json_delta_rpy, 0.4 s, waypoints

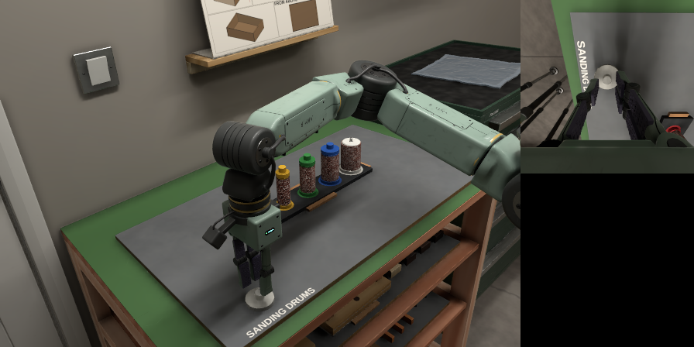R 507 391 62, 0 0 -100, 100 0 0, 28. Base. Camera 43 733 579, 69 -54 -48, -65 -76 -7

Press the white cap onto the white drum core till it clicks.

{"arm": {"position": {"x": -0.3, "y": 0.1, "z": -9.9}, "rotation": {"roll": 0.2, "pitch": 0.0, "yaw": 0.0}}, "base": {"forward": 0.1, "left": 0.0, "turn_left": 0.0}}
